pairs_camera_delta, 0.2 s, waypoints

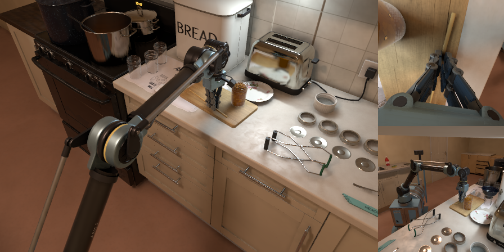R 102 -95 1310, 1 73 68, -77 44 -46, 6. Camera 858, -2 -73 -68

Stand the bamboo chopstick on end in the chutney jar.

position x=-3 y=-3 z=-5 rotation rx=+0.0 ry=+0.1 rz=-0.1 grip=-6
